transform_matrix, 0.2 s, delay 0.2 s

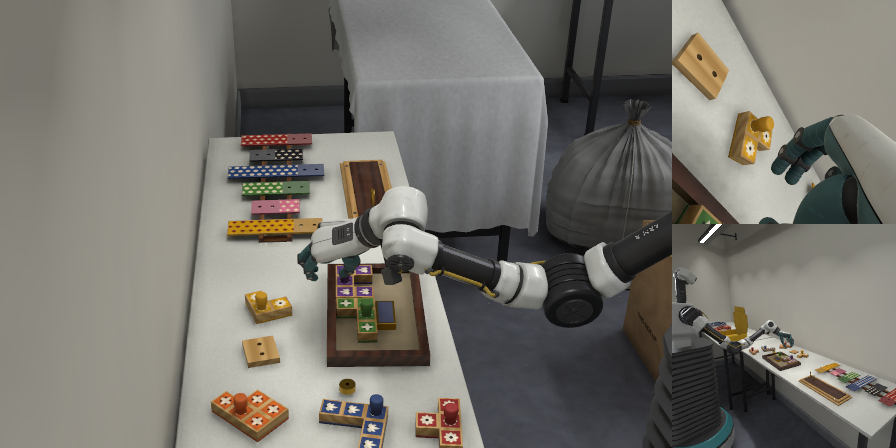R 627 -450 108, 1 -50 -86, 99 -12 9, 36, tips 15 21 124, 24 72 125, 6 72 125, -10 41 66, -22 39 60. Base. Camera 847 896 1034, -15 -84 -52, -98 18 -1
matrix: 0.151 0.988 0.014 0.627 0.855 -0.124 -0.504 -0.450 -0.496 0.088 -0.864 0.108; gripper: 0.036; thumb: 0.015 0.021 0.124; index: 0.024 0.072 0.125; middle: 0.006 0.072 0.125; ring: -0.010 0.041 0.066; little: -0.022 0.039 0.060
base: 0.000 0.000 0.000

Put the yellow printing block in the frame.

matrix: 0.151 0.988 0.012 0.628 0.857 -0.125 -0.500 -0.456 -0.492 0.086 -0.866 0.104; thumb: 0.015 0.020 0.124; index: 0.024 0.073 0.125; middle: 0.006 0.073 0.125; little: -0.021 0.039 0.059
base: 0.018 -0.078 0.104
